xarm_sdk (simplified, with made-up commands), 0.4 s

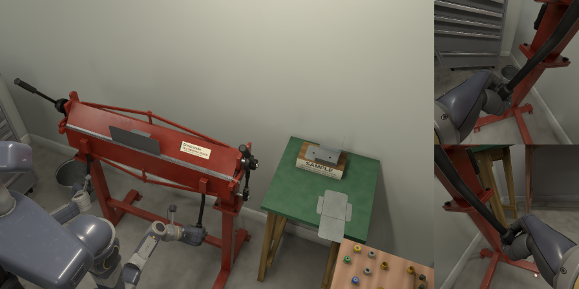R 548 -290 537, 73 0 -68, 1 -100 0, 0, tips 13 36 122, 21 48 122, 6 48 121, -13 53 121, -28 62 109. L 550 288 537, 73 -1 -68, -1 -100 0, 0, tips 13 -36 122, 19 -48 122, 4 -47 121, -13 -55 121, -28 -63 109. Base. Camera -290 -723 1945, 66 28 -69, 39 -92 0
right.set_servo_cartesian([548.1, -290.3, 536.6, 179.8, -46.8, 0.5])
right.set_gripper_position(0)
right.move_thumb(13.3, 36.3, 121.7)
right.move_index(20.8, 47.5, 122.3)
right.move_middle(6.0, 48.0, 121.0)
right.move_ring(-12.7, 53.3, 121.1)
right.move_little(-27.7, 62.0, 109.2)
left.set_servo_cartesian([549.5, 287.5, 536.7, 179.9, -47.1, -0.5])
left.set_gripper_position(0)
left.move_thumb(13.5, -36.1, 122.5)
left.move_index(19.2, -48.4, 122.1)
left.move_middle(4.1, -46.9, 120.8)
left.move_ring(-13.4, -55.2, 121.0)
left.move_little(-27.9, -63.0, 109.1)
base.move(0.0, 0.0, 0.0)

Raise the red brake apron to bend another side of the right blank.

right.set_servo_cartesian([575.4, -286.6, 526.6, 181.7, -46.2, 2.8])
right.set_gripper_position(3)
right.move_thumb(13.9, 30.3, 123.1)
right.move_index(20.4, 43.7, 120.7)
right.move_middle(6.1, 47.4, 121.3)
right.move_ring(-11.7, 44.3, 117.0)
right.move_little(-27.8, 60.7, 109.0)
left.set_servo_cartesian([577.4, 282.9, 526.9, 177.6, -46.3, -2.5])
left.set_gripper_position(2)
left.move_thumb(14.3, -31.1, 123.7)
left.move_index(19.1, -44.7, 120.4)
left.move_middle(4.2, -46.9, 121.2)
left.move_ring(-12.3, -48.7, 117.8)
left.move_little(-28.0, -61.2, 109.2)
